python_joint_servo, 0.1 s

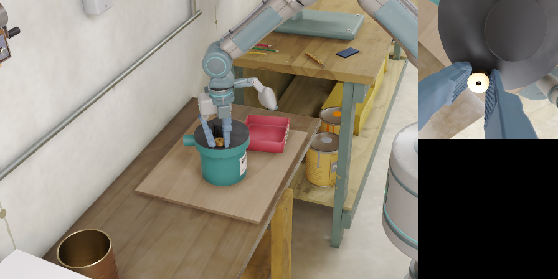R joints -20 39 93 0 48 -108, 586 204 171, 0 0 -100, -79 -62 0, 23. Torso joints 204. Base. Camera -58 1294 1017, 45 -70 -55, -86 -50 -6
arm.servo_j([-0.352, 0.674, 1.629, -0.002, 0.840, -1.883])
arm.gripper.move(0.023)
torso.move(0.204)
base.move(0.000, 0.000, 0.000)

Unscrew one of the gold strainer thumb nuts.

arm.servo_j([-0.345, 0.684, 1.602, -0.002, 0.865, -2.381])
arm.gripper.move(0.000)
